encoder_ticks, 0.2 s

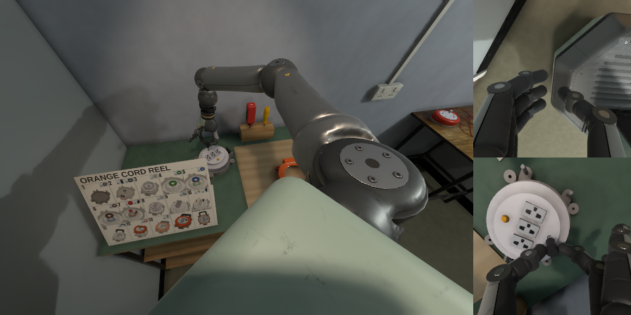R joints 85 45 -103 63 -70 14 85, 613 -371 917, 0 17 -99, 91 41 7, 13, tips 0 -16 144, 23 84 143, 0 15 147, -23 78 145. L joints 19 25 -128 50 0 -19 -146, 121 283 435, 1 -1 -100, 1 -100 1, 13, tips 0 17 145, 23 -15 147, 0 -15 147, -23 -15 147. Torso joints 816. Base. Head -46 52. Camera 107 -55 1536, 43 -44 -79, -72 -70 0
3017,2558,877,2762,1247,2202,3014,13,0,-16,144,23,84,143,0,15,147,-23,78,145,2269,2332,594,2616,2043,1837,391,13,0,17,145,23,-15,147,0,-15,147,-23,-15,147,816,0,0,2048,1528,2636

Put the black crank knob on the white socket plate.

3008,2569,881,2776,1263,2195,3012,0,0,-9,141,23,89,140,0,2,142,-23,78,145,2269,2332,594,2616,2043,1837,391,14,0,17,145,23,-15,147,0,-15,147,-23,-15,147,816,0,0,2048,1528,2636
